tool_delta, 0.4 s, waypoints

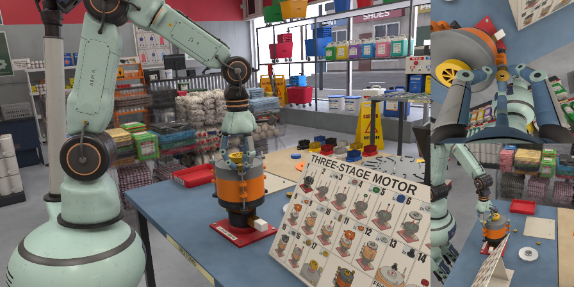R 50 282 898, 0 100 0, -50 0 -87, 23, tips 0 -19 147, 17 10 147, -18 10 147. Base. Camera 1327, -2 24 97, 100 8 0

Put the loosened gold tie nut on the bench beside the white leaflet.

R500500500500500390481t500516492i479487487m522488487 B500500500
